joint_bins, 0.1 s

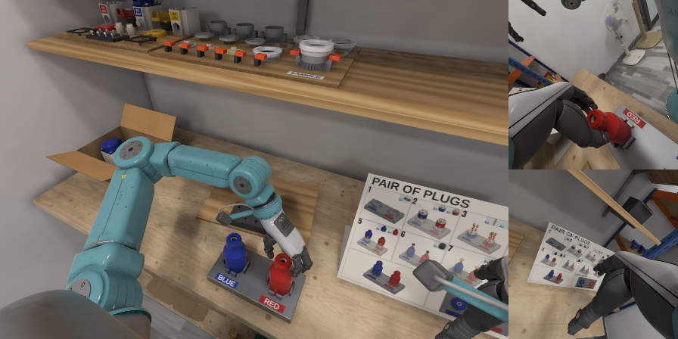R joints 115 21 -51 100 70 -113 66, 491 -75 342, 9 12 -99, 99 6 10, 96, tips 15 -12 123, 21 106 124, 4 106 125. L joints 124 64 -98 123 114 -60 -14, 416 176 145, 0 1 -100, -33 94 1, 49, tips 16 -15 125, 21 -79 126, 4 -79 125. Torso joints 247. Base. Camera 202 -31 668, 42 64 -65, 84 -55 0

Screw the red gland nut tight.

128 128 128 128 128 128 128 255 128 128 128 128 128 128 128 128 128 138 126 122 141 99 123 187 131 128 128 128 128 128 128 128 128 128 128 128 128 128
